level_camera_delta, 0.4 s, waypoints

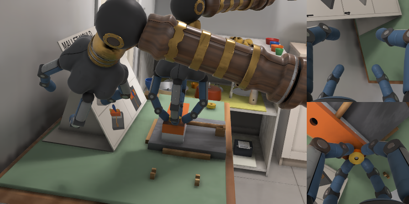R 90 374 994, 1 100 -1, -18 -1 -98, 28, tips 0 -24 177, 22 0 176, 0 23 176, -27 0 177. L -138 279 845, -34 65 68, 94 25 22, 99, tips 0 59 179, 59 0 179, 0 -59 179, -59 0 179. Camera 470, 3 32 95, 100 -8 0

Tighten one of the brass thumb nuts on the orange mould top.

R500500499500568500482t500513493i483500490m500480489r521499488 L500500500500500500501t500500500i500500500m501500500r500500500
